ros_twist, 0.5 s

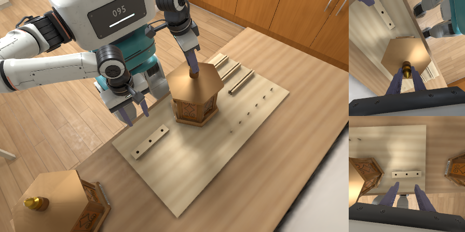R 397 -149 212, 0 0 -100, -8 -100 0, 54. L 390 114 277, 7 22 -97, -95 30 0, 29. Base. Camera 776 -225 781, -45 27 -85, 62 78 -8

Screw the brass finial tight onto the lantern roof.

right_twist: {linear: {x: 0.000, y: 0.000, z: 0.000}, angular: {x: 0.00, y: 0.00, z: 0.00}}
right_gripper: {position: 0.054}
left_twist: {linear: {x: 0.001, y: 0.001, z: -0.010}, angular: {x: 0.00, y: 0.00, z: 0.00}}
left_gripper: {position: 0.044}
cmd_vel: {linear: {x: 0.000, y: 0.000}, angular: {z: 0.000}}
